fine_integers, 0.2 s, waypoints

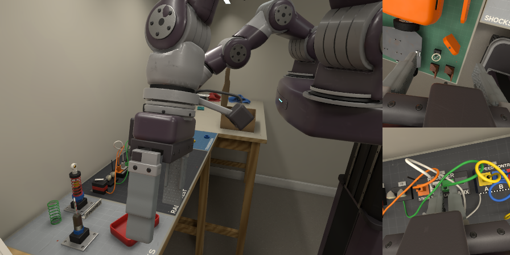R 609 26 917, 57 0 -82, 0 -100 0, 12. L 319 445 1085, 0 27 -96, 0 -96 -27, 94. Base. Camera 223 664 1281, 24 -91 -33, -96 -27 4
60860,2647,91665,-29960,-48,-9437,1179,31908,44472,108523,-28632,-31,20,9400,0,0,0

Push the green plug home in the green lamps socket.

61286,2438,91577,-29961,-96,-9469,10,31910,44468,108530,-28631,-31,24,9400,9,2,0
